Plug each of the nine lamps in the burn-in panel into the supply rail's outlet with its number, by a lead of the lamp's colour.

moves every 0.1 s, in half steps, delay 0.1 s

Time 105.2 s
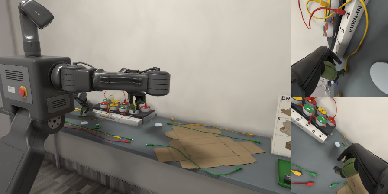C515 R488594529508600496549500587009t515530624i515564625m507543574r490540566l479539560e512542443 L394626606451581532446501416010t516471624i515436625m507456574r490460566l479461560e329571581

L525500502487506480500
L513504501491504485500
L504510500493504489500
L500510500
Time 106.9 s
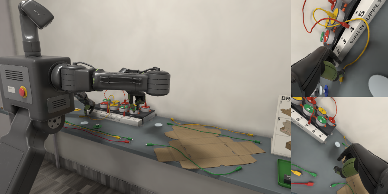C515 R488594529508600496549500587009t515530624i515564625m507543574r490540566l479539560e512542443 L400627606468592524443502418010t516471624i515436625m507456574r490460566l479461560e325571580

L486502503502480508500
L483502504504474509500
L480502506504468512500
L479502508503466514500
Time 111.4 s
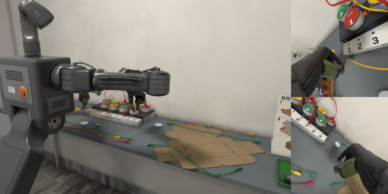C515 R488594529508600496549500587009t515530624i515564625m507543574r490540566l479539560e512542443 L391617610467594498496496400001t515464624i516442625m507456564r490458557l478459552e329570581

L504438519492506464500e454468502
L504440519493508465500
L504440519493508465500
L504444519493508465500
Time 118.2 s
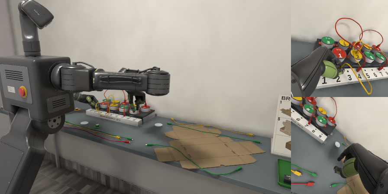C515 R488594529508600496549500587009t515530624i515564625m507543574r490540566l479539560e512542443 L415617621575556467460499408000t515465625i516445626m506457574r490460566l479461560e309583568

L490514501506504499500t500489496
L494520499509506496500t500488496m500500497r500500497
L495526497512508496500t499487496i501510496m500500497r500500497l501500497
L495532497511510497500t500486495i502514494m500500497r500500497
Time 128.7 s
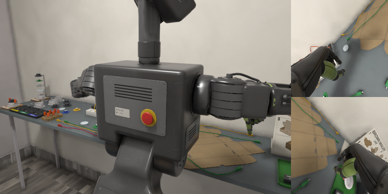C515 R618598470518598489549500587009t515530624i515564625m507543574r490540566l479539560e634544385 L506598534482598510450500414009t515470625i515436625m507456574r490459566l479461560e425562506

R551530572490500478500 L564528564515500521500
R553528573490500478500 L563528565515500521500e597502523
R553530573489500479500 L563530565513502520500e595498517
R552530575489500476500 L565530566514502518500e600496511
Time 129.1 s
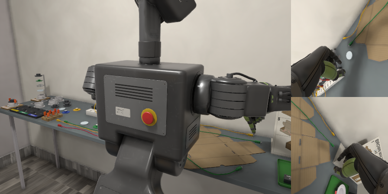C515 R630604487533592481550500587009t515530624i515564625m507543574r490540566l479539560e631546404 L520605549466592520450500413009t515470625i515436625m507456574r490459566l479461560e447566512

R552530575489500476500 L565532566516500520500
R552532575490500478500 L563532565515500521500
R551538570490500478500 L559540563513502520500
R547544565489498476500 L557544559514502518500
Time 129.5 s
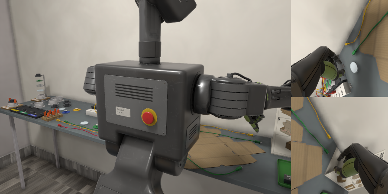C515 R642611504548583473550500587009t515530624i515564625m507543574r490540566l479539560e623550422 L534611564452583528450500414009t515470625i515436625m507456574r490459566l479461560e469566512

R533554549490498478500e438530572 L542554543514502518500
R520564529491500480500 L525562525514502518500
R509556513493500484500 L510558511510502514500
R501542503496498488500 L502542501507502507500
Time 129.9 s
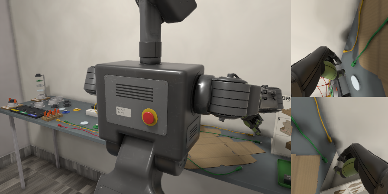C515 R651622515560572466550499587009t515530624i515564625m507543574r490540566l479539560e610558438 L543622575440572536449501414009t515470625i515436625m507456574r490459566l479461560e491569505

R498522499 L497524498505500503500
R497508498
hold
L498502499
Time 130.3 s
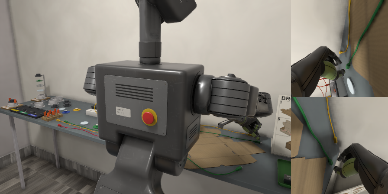C515 R651627515564568465549498587009t515530624i515564625m507543574r490540566l479539560e606562440 L544628575438568539449502414009t515470625i515436625m507456574r490459566l479461560e496571501

hold
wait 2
R497500501 L497502501
hold
hold
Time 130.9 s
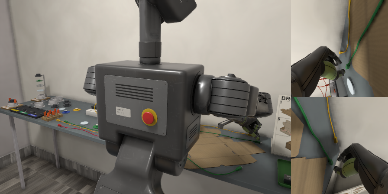C515 R651627515564568465549498587009t515530624i515564625m507543574r490540566l479539560e605562440 L544628575438568539449502414009t515470625i515436625m507456574r490459566l479461560e496572501

hold
R495510497 L493508500498500499500
R492520497499498497500 L490516501
R494524499 L491522499499500497500
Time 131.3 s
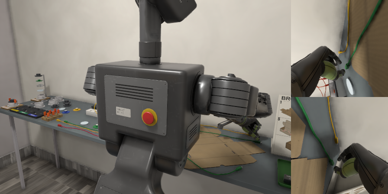C515 R651629515564568465549498587009t515530624i515564625m507543574r490540566l479539560e605563440 L543629576438569538449501414009t515470625i515436625m507456574r490459566l479461560e496572501

R496522500 L497524498499500497500
R499518497 L497520501
R499512497 L498512499
R498506499
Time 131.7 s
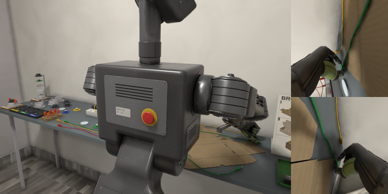C515 R650633515565568465548498588009t515530624i515564625m507543574r490540566l479539560e603566441 L542633576439569538449502414009t515470625i515436625m507456574r490459566l479461560e497574500

L498502499
hold
hold
Rt501504501i500497501 Lt501494500i501504500
Rt501504500
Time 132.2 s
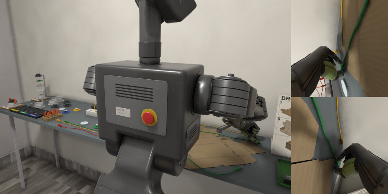C515 R650633515565568466548498588009t514530624i515564625m507543574r490540566l479539560e602566441 L542634576439569538449502414009t514470625i515436625m507456574r490459566l479461560e497574500

Rt501505500i500496500 L498502499i501505500
Rt501506500i501493500 Lt500494500i500505500
Ri501493500 Lt500494500i500505500
Rt501505500i501493500 Lt501498499i500502499
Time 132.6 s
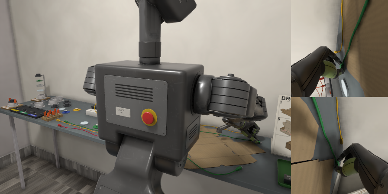C515 R650633515565568466548498588003t514534625i515561626m507543574r490540566l479539560e602566441 L542633576439569538449502414002t515465625i516440626m507456574r490459566l479461560e497574500

Rt501503499i501495498 Lt501495498i501505498m500500499r500500499l500500499
Rt501507497i501491496m500500499r500500499l500500499 Lt502490496i502510496m500500497r500500497l501500497
Rt501512496i502487495m500500497r500500497l500500497 Lt501493498i501507498
Lm500500497r500500497
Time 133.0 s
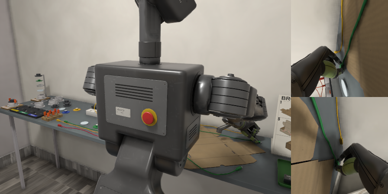C515 R650633515565568466548498588001t514535625i516558626m507543574r490540566l479539560e602566441 L542634576439569538449502414000t514464624i516441625m507456574r490459565l479461559e497574500

Ri502487496m500500497r500500497 Lt501495498i501506498m500500497r500500497l501500497
Rt502512496m500500497r500500497l501501498 Li501505499m500500497
Rm500500497l501501498 Lm500500497r500500497l500499498
Rm500500497r500500497l501501498 Lt501495499m500500497r499499498
